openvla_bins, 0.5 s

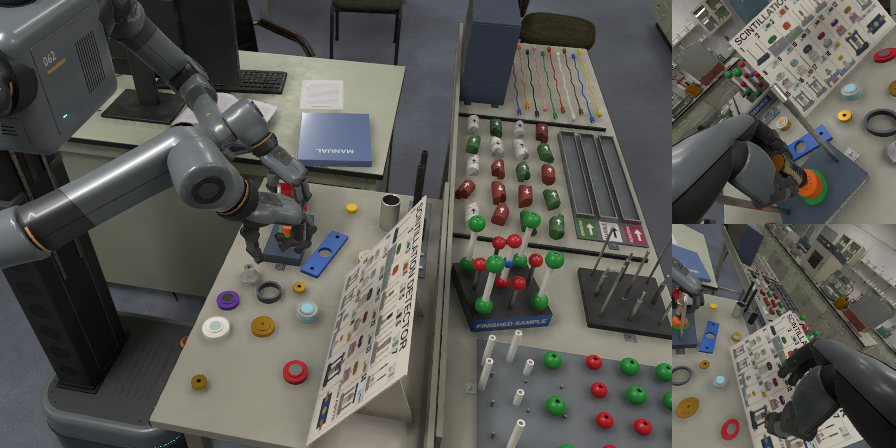R -94 39 923, -1 76 65, 87 -32 37, 48, tips 17 14 123, 26 79 125, 6 79 125, -13 41 66. L -111 -47 1327, -2 76 66, -93 -26 27, 20, tips 16 -27 123, 25 -65 125, 6 -63 124, -14 -43 56. Base. Camera 958, 2 -75 -66

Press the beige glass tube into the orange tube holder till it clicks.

128 128 128 128 128 128 128 128 128 128 128 128 128 128 128 128 128 128 128 128 130 131 122 126 130 11 130 113 121 128 136 125 128 135 125 128 128 128 128 128 128
